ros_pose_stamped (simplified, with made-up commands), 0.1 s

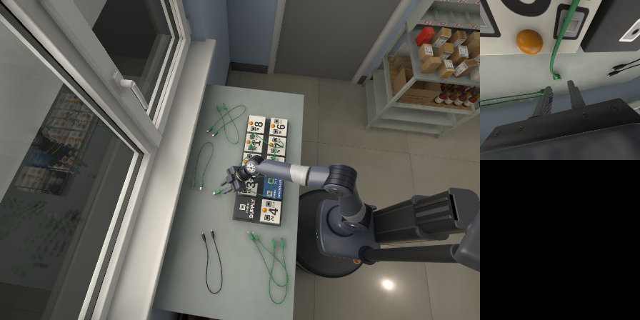R 681 -47 835, 60 33 -73, -42 91 6, 32. Base. Camera 559 245 1935, 5 -38 -93, -99 -13 -1
pose: {position: {x: 0.6810, y: -0.0472, z: 0.8355}, orientation: {x: -0.189, y: 0.911, z: 0.108, w: 0.349}}
gripper: {position: 0.0318}
base: {forward: 0.0000, left: 0.0000, turn_left: 0.000}

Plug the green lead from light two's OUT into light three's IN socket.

pose: {position: {x: 0.6828, y: -0.0475, z: 0.8346}, orientation: {x: -0.188, y: 0.912, z: 0.110, w: 0.348}}
